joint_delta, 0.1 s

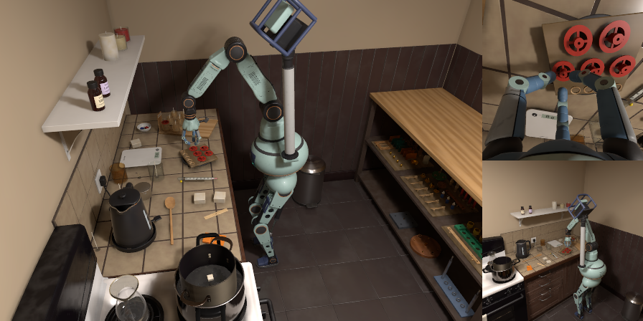R joints -2 20 117 -1 39 -75, 428 14 995, 1 -1 -100, 22 98 0, 26, tips 0 -21 146, 18 10 146, -18 11 147. Torso joints 315. Base. Camera 328 1704 2034, -8 -81 -57, -99 11 -2

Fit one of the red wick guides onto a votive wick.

R500506502503492497499t500500500i500500500m500500500
